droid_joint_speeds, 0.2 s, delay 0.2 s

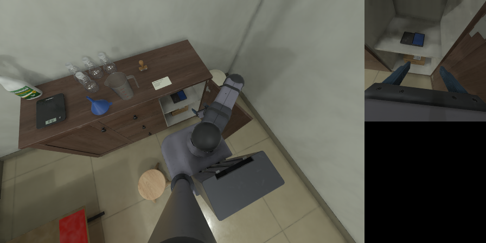R joints 55 89 105 -44 -54 -16, 402 -217 540, 70 -2 -71, -1 -100 2, 100. Torso joints 751. Camera -8 125 1496, 34 -15 -93, -41 -91 0

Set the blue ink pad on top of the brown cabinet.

[-0.01, 0.04, -0.05, 0.00, 0.01, 0.01, 0.22, -0.084]
